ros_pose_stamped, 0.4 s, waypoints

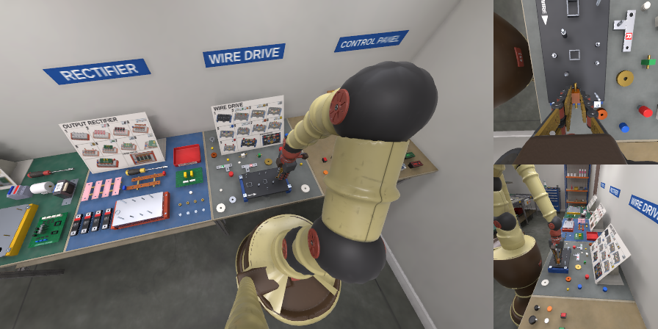R 387 -95 942, 0 0 -100, 100 -1 0, 15. Base. Camera 42 175 1727, 50 -12 -86, -23 -97 0
pose: {position: {x: 0.3867, y: -0.0949, z: 0.9425}, orientation: {x: -0.709, y: -0.705, z: 0.001, w: 0.002}}
gripper: {position: 0.0149}
base: {forward: 0.0000, left: 0.0000, turn_left: 0.000}

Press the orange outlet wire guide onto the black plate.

pose: {position: {x: 0.3862, y: -0.0950, z: 0.9385}, orientation: {x: -0.709, y: -0.705, z: 0.000, w: 0.001}}
gripper: {position: 0.0079}
